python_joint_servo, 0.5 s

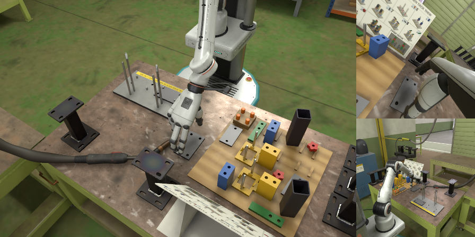R joints -26 38 88 -48 28 52, 742 284 72, 2 0 -100, 100 0 2, 136, tips 21 -16 175, 34 148 177, 9 149 178, -14 57 94, -30 55 84. Torso joints 341. Base. Camera 1315 675 981, -52 -40 -76, -56 82 -5
arm.servo_j([-0.448, 0.662, 1.539, -0.830, 0.487, 0.903])
arm.gripper.move(0.136)
arm.move_thumb(0.021, -0.016, 0.175)
arm.move_index(0.034, 0.148, 0.177)
arm.move_middle(0.009, 0.149, 0.178)
arm.move_ring(-0.014, 0.057, 0.094)
arm.move_little(-0.030, 0.055, 0.084)
torso.move(0.341)
base.move(0.000, 0.000, 0.000)

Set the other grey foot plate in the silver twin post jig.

arm.servo_j([-0.445, 0.680, 1.536, -0.831, 0.477, 0.909])
arm.move_index(0.034, 0.149, 0.177)
arm.move_ring(-0.014, 0.057, 0.093)
